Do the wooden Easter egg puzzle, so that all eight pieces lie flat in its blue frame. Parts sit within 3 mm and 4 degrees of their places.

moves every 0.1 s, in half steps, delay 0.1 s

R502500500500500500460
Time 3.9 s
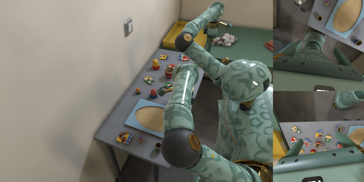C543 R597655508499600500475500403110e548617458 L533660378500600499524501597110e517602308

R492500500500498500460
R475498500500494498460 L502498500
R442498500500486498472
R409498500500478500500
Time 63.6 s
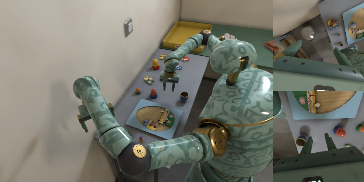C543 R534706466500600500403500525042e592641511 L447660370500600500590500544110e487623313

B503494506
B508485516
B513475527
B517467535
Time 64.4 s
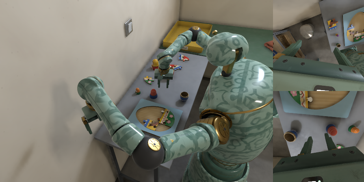C543 R526706476500600500401500512042e577641527 L451660369500600500584500555110e499623317

B507486515
hold
hold
hold
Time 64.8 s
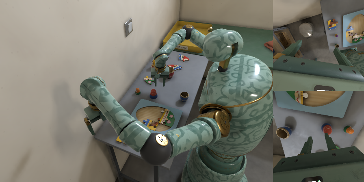C543 R522706479500600500400500507042e570641533 L453660369500600500581500559110e503623319

hold
hold
hold
hold
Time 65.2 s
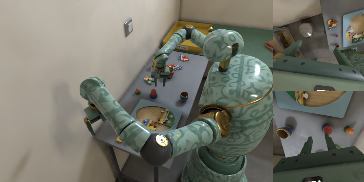C543 R522706479500600500400500507042e570641532 L453660369500600500581500559110e503623319

R510498514
R519500534500502500500
R536498567500504500500
R548498593500506500500
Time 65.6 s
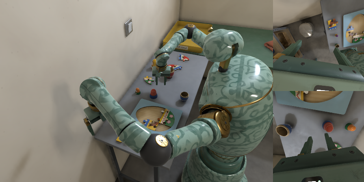C543 R524706484500600500400500508042e573641535 L453660369500600500581500559110e503623319

R559498609500506500500
R562498612500506500500
R562498614502506500500
R563498616501506498500
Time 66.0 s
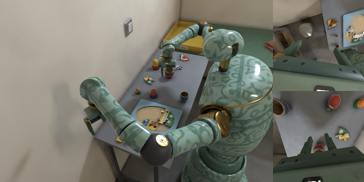C543 R536705507499600499401499512042e595642544 L453660369500600500581500559110e503623319

R563498618501506498500
R565500616501506498500
R563500618502506500500
R563500618502508500500
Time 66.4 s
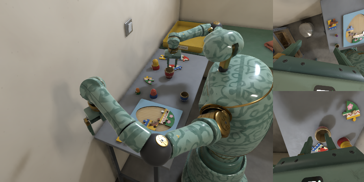C543 R549705531500600499401500517042e618646547 L453660369500600500581500559110e503623319

R563500618501508498500
R563502618501506498500
R563508618502506500500
R563512618502506500500
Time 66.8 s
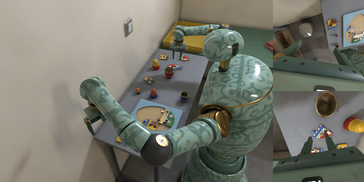C543 R561706556500600499402500522042e632650545 L453660369500600500581500559110e503623319

R563516616501506498500
R562522614501506498500
R559536609502506500500
R551546596502506500500
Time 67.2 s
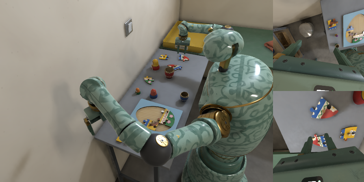C543 R574710580500600499403500526042e637653544 L453660369500600500581500559110e503623319

R539554571504504499500
R524556545504502499500
R512546524e487498505
R502530508
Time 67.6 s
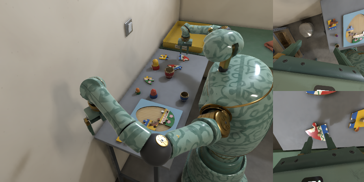C543 R581722593500600499404500528042e634654545 L453660369500600500581500559110e503623319

R500514502
hold
hold
R500498500
hold
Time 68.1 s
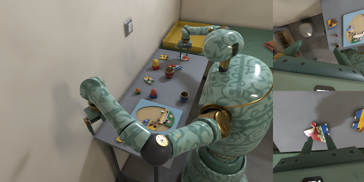C543 R581725594500600500404500529042e633654545 L453660369500600500581500559110e503623319

hold
R498510500
R499522502
R499524502
R500516500
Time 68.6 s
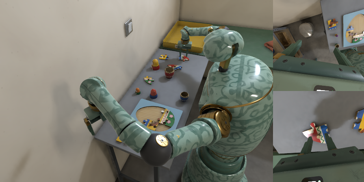C543 R581728594500600500404500528042e632654545 L453660369500600500581500559110e503623319

R500508498
hold
hold
R502498500500500500460
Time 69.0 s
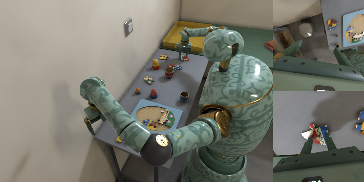C543 R580729594500600500404500528042e631654545 L453660369500600500581500559110e503623319

R502498500500500500460
R502498500500500500469
hold
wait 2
R500482500
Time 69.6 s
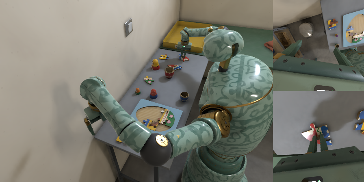C543 R580729594500600500404500528012e631654545 L453660369500600500581500559110e503623319

R499460496500502500500
R489432480500512500500
R478412460500524500500
R462416433498540500500
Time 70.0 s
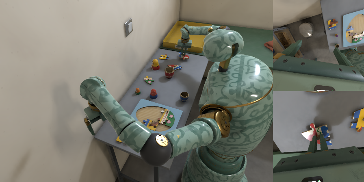C543 R580721593500600500405500532012e633653545 L453660369500600500581500559110e503623319

R447430412498554500500
R439444398498562500500
R435456389498566500500
R436468386499568502500
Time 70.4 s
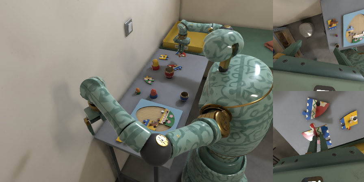C543 R570706576500600501422500563012e636652544 L453660369500600500581500559110e503623319

R434474385499570502500e467480508
R434478385498570500500e453474510
R431482381498570500500e442474508
R433488381499572502500e434478507
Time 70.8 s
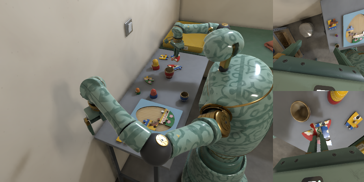C543 R556700552500600501463499593012e629648546 L453660369500600500581500559110e503623319

R433490383499572502500
R433492383497570503500
R433494381496570501500
R433496381496570501500
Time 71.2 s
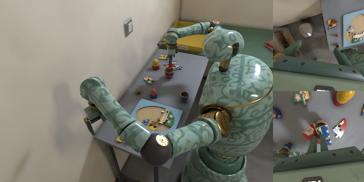C543 R543698528500600501514499599012e613644547 L453660369500600500581500559110e503623319

R433498381499572502500
R433500381499572502500
R433500381498570500500e385500461
R433502381498570500500e387506452
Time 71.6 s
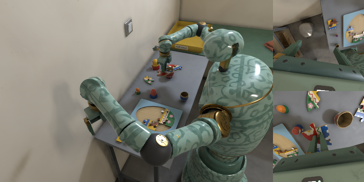C543 R530698507500600501556499583012e590643543 L453660369500600500581500559110e503623319

R434504380499570502500e388512440
R434508380497570503500e394518432
R435510382497570503500
R435516382498570500500
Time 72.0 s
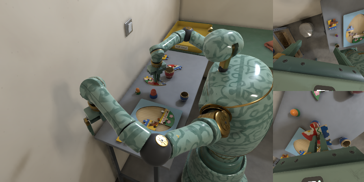C543 R515699479500600501592500539012e566645530 L453660369500600500581500559110e503623319

R435518382498570500500
R435526384499570502500
R438534388499568502500
R442546395499562502500
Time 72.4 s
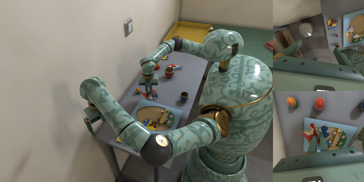C543 R501703455501600501599499489012e548650511 L453660369500600500581500559110e503623319

R450556408499556502500
R464562433499540502500
R479564458499524502500
R491550480499512502500
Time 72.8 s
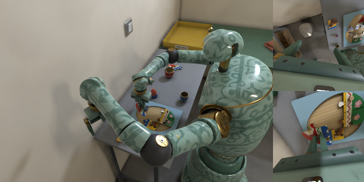C543 R491714437501600500588500452012e539659491 L453660369500600500581500559110e503623319

R498534492
R501516498
hold
hold
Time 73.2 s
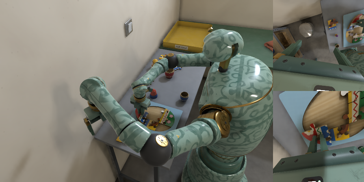C543 R489721434500600500585500447012e539664488 L453660369500600500581500559110e503623319

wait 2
R502506500
R504514499
R504516501
R504516501
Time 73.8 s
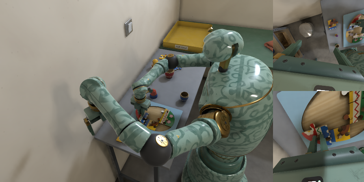C543 R490724434500600500585500447012e539665488 L453660369500600500581500559110e503623319

R502512500
R502510500
R502510500
R502510500
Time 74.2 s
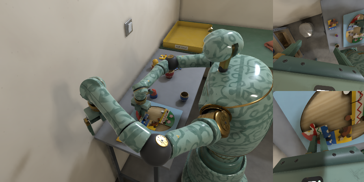C543 R490726434500600500585500447012e539667488 L453660369500600500581500559110e503623319

R500508500
R500508500
hold
R502502500502498500500
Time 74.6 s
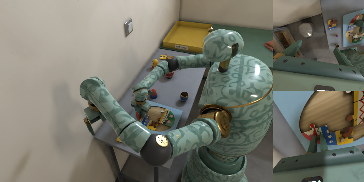C543 R490728434500600500585500447012e539668488 L453660369500600500581500559110e503623319

hold
R502502500500500500500
hold
hold
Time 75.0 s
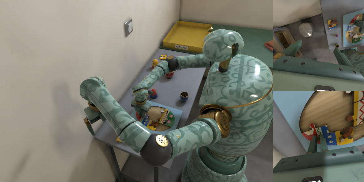C543 R490728434500600500585500448012e539668488 L453660369500600500581500559110e503623319

R502502500500500500530
hold
hold
hold
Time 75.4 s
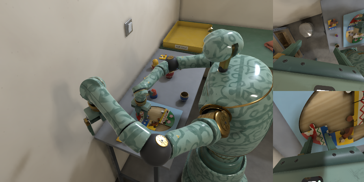C543 R490729434500600500585500448042e539668488 L453660369500600500581500559110e503623319

R500490502
R500476502
R502454510500502500500
R506432523500504500500
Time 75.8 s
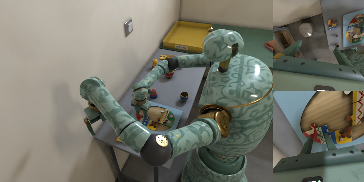C543 R490725434500600500585500447042e539667488 L453660369500600500581500559110e503623319

R507426552500508500500
R513436585500512498500
R517452607500514498500
R517466617500516500500
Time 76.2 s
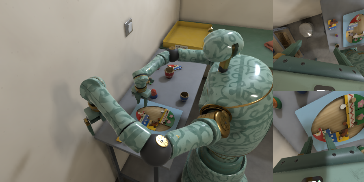C543 R491713445500600500582500443042e541659498 L453660369500600500581500559110e503623319

R519476617500516500500
R520484619500516498500
R518488621500516498500
R519492623502516500500
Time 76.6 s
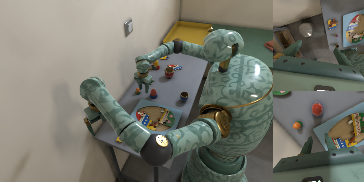C543 R495707473500600499574500433042e551655516 L453660369500600500581500559110e503623319

R520498621502518500500
R520502619502518500500
R518508619500516500500
R518516619500516500500
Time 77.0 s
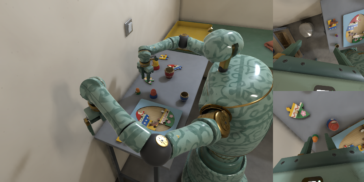C543 R499707499500600500565500424042e563654529 L453660369500600500581500559110e503623319

R518530611502516500500
R517544599502514500500
R513554575502510500500
R508560548502506500500
